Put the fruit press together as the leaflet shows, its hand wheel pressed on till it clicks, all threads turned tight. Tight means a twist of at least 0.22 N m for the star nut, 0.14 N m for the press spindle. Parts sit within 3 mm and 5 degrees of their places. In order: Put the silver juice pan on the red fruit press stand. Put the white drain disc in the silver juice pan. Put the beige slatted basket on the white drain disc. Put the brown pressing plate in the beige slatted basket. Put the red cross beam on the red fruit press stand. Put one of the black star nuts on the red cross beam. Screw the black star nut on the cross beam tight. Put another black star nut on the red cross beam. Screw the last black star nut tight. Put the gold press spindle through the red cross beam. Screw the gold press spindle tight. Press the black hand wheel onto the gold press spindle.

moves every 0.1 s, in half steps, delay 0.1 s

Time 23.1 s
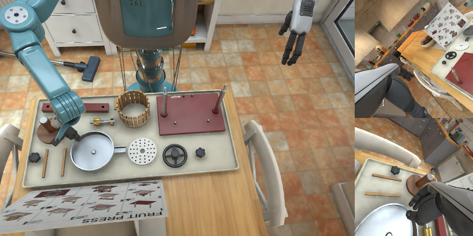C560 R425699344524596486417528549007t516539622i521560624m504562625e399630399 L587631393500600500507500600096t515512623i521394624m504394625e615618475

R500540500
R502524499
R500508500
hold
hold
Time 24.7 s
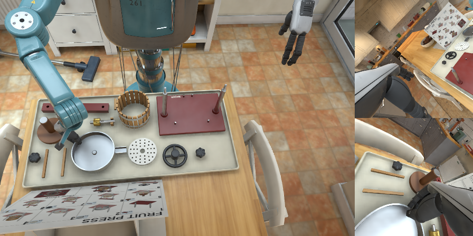C560 R425706344524596486417528548001t515538625i521556625m504553626e401634399 L587631393500600500507500600096t515512623i521394624m504394625e615618475

Rt503524488i499484493m501491495
Rt506538477i498475487m501484492
R500500500t507541472i497474484m501482489
Rt506539475i497476486m501483490
R500488500t505533481i498481490m500485492
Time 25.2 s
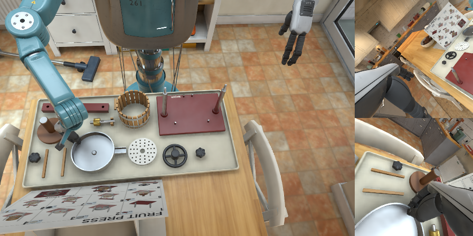C560 R425706344524596486417527548000t515542623i521552624m505552625e401634399 L587631393500600500507500600096t515512623i521394624m504394625e615618475

R500468500t504530484i498483491m501487493
R500462500
R500476500t504532482i498482491m499485492
Rt505536479i498479489m499484491
R502498499t506540474i497477486m499482489
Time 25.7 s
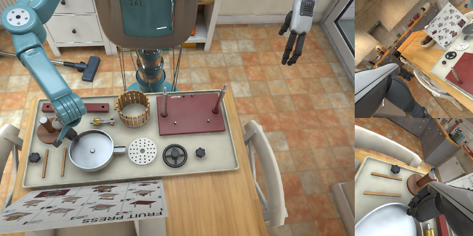C560 R425700344523596486417527549000t516541623i522552624m506552626e399632399 L587631393500600500507500600096t515512623i521394624m504394625e615618475

Rt507541472i498475485
R500498500 L501500502
hold
R500498500499500498500
hold
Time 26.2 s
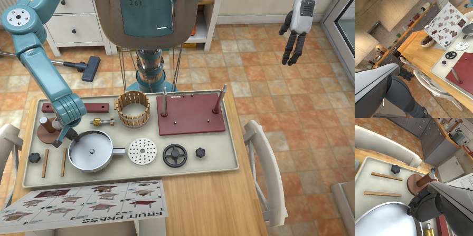C560 R425700344523596486417527548000t516542623i521552624m505552625e400632399 L587631393500600500507500600096t515512623i521394624m504394625e615618475

R500494500
R500474500e494480499
R500446500
R500412500
R501388502
R506374501499498498500e490434500
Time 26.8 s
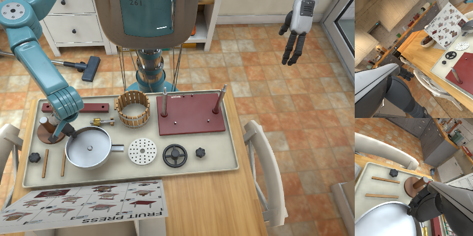C560 R425690344524596486417528548000t516542623i521552624m505552625e398626399 L587631393500600500507500600096t515512623i521394624m504394625e615617475

R514376503501492497500e503414498
R538386506502480499500e523404499
R566400511500468500500e541400503 L500500500e499500498
R594424518499454498500e554414502
R608448520499446498500e559442501
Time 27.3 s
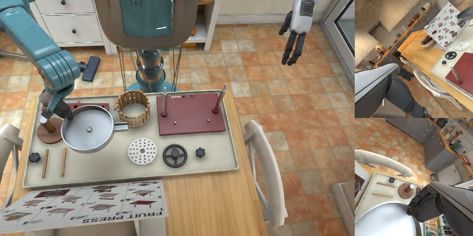C560 R433660346525596489411528537000t516542623i521552624m505551625e401604399 L587631393500600500507500600096t515512623i521394624m504394625e615618475

R618470521500440500500t506541473e562470499
R621478521500438500500e567486495
R624482522499438498500e571488498
R624482522499438498500e578490500
R626480521501438497500e577494506
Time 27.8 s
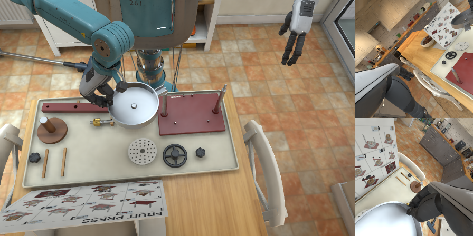C560 R464652352527596503405527487000t516542623i521552624m505551625e418595399 L587631393500600500507500600096t515512623i521394624m504394625e615618475

R624482522501440497500e581498508
R623484520499440498500e582510510
R621486521499440498500e583522511
R618502521501442497500
R610522519501446497500
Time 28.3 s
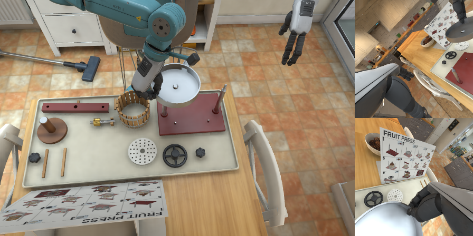C560 R496647358521596517426527438000t516541623i521552624m505551625e441597401 L587631393500600500507500600096t515512623i521394624m504394625e615618475

R588548515499456498500e562544513 Le498500501
R563570510499468498500
R535586505501482497500
R517592500501492497500e510562493
R506592501e502566492
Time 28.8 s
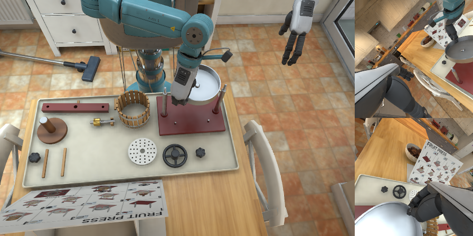C560 R516661362514596523452527417000t516541623i521552624m505551625e455608404 L587631393500600500507500600096t515512623i521394624m504394625e615618475

R503590501e499568496
R500588500
R500588500
R500580500
R498568501e507548507
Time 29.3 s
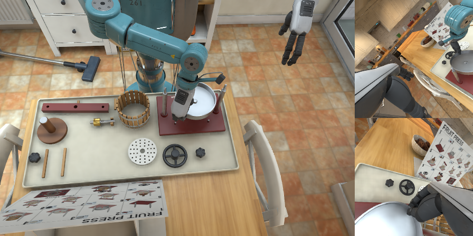C560 R517685362514596524453527416000t516541623i521552624m505551625e456624404 L587631393500600500507500600096t515512623i521394624m504394625e615618475

R498540501e503534505
hold
Rt505541473i498476486
R500498500
hold
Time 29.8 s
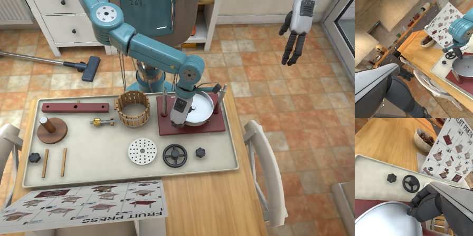C560 R517694362514596523453527416000t516541623i521552624m505551625e457631405 L587631393500600500507500600096t515512623i521394624m504394625e615618475

hold
hold
R499502498501490502500
R498510497501482502500
R496520498503486501500
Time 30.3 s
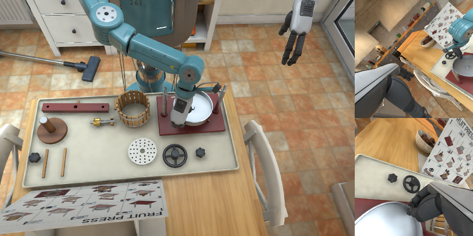C560 R517695362512596524456527414000t516541623i521551624m505551625e457631405 L587631393500600500507500600096t515512623i521394624m504394625e615618475

R499528498
R499528498
R500524500500500500500
R500514500
hold
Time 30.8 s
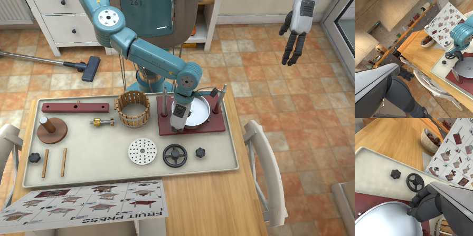C560 R516702362511596525460527412000t516541623i521552624m505551625e457635406 L587631393500600500507500600096t515512623i521394624m504394625e615618475

hold
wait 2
R500500500500500500500t503532482i498482490m501486492
Rt500512495i499494497m500495497
Rt500499500i500501500m500501500
Rt500499500i500501500m502502500
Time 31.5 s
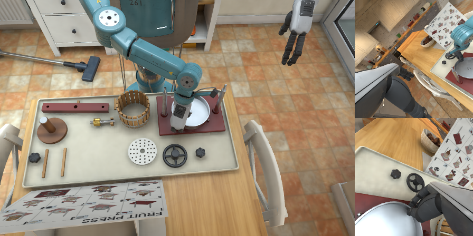C560 R516702362511596524460527412000t515540623i521552624m503551625e458635407 L587631393500600500507500600096t515512623i521394624m504394625e615618475

Rt500499500i500502500m501503500
R501496502t500499500i500502500m500503500
R500470500t500495500i500506500m500508500
R500440500t500491500i500511500m500510500
R500422500i500510501
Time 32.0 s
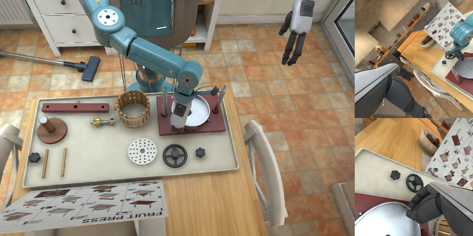C560 R516698362511596525460527412007t515536624i521557624m504558625e457634406 L587631393500600500507500600096t515512623i521394624m504394625e615618475

R498426501i500505501
R500454500
R500484500
hold
hold
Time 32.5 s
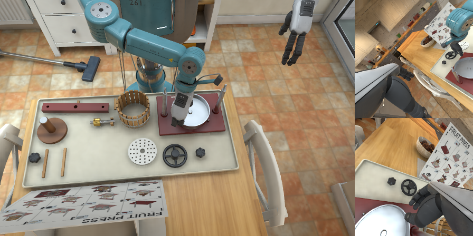C560 R516686362511596525460527412020t515530624i521565625m504564625e455627404 L587631393500600500507500600096t515512623i521394624m504394625e615618475

Rt500482500i500516500m500482493
Rt500467501i500525502m501479488
Rt501468501i500525501m501479487
Rt501477499i500520499m500485486
Rt500482496i500517497m500490488
Ri500513498m501494490
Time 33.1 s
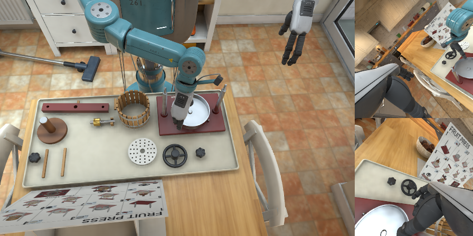C560 R516686362511596525460527412055t516496625i521592626m505540611e455627404 L587631393500600500507500600096t515512623i521394624m504394625e615618475

Ri500509498m500497491
Ri500507498m500499492
Ri500506498m500500492
Ri500505498m500500494
hold
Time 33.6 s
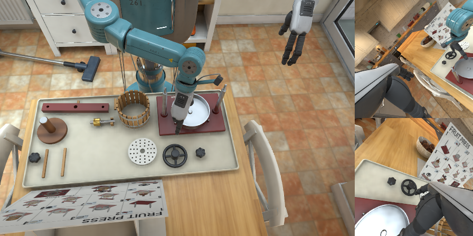C560 R516686362511596525460527412072t515484622i522610623m505533595e455627404 L587631393500600500507500600096t515512623i521394624m504394625e615618475

hold
R500472500
R496440498500498500500
R481414486497486502500
R461408471492470503500
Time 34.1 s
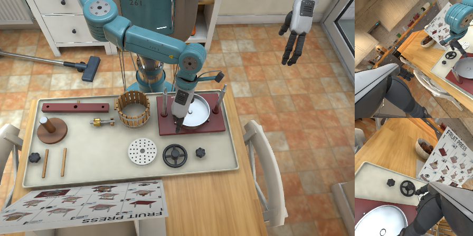C560 R516680362511596525460527412072t515484622i521608623m505533592e454624403 L587631393500600500507500600096t515512623i521394624m504394625e615618475

R434436453487448502500e408462464
R409476438482432502500
R399514433479426502500
R403536436480426499500
R413554443482432495500
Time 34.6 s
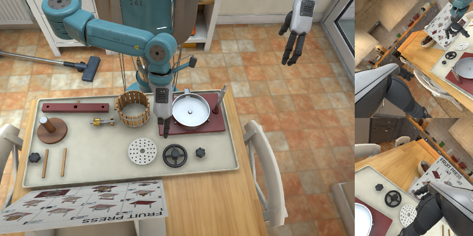C560 R498668349499599514505514401072t515484622i521608623m505533591e429618395 L587631393500600500507500600096t515512623i521394624m504394625e615618475

R423566451486442493500
R440580461489458495500e433544512
R459586472492470496500e464542510
R481582486496484498500
R492568496
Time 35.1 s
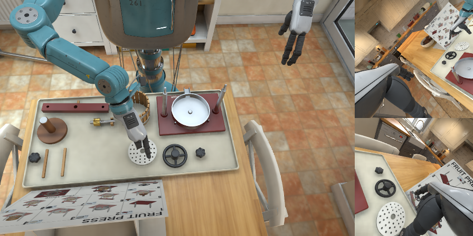C560 R480686336500600501550501413072t515484622i521608623m505533591e407630397 L587631393500600500507500600096t515512623i521394624m504394625e615618475

R500540500
R500514500
hold
hold
hold
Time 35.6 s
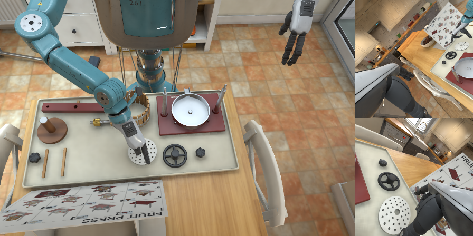C560 R479695336500600500552500414072t515484622i521609623m505533591e407635398 L587631393500600500507500600096t515512623i521394624m504394625e615618475

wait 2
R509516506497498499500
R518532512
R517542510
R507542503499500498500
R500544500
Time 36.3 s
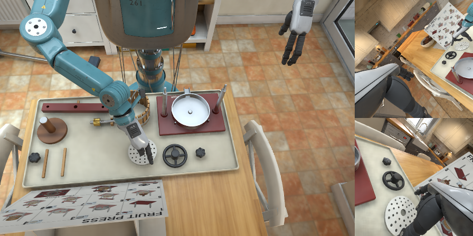C560 R482702337500600499552499415072t515484622i521609623m505533591e409638398 L587631393500600500507500600096t515512623i521394624m504394625e615618475

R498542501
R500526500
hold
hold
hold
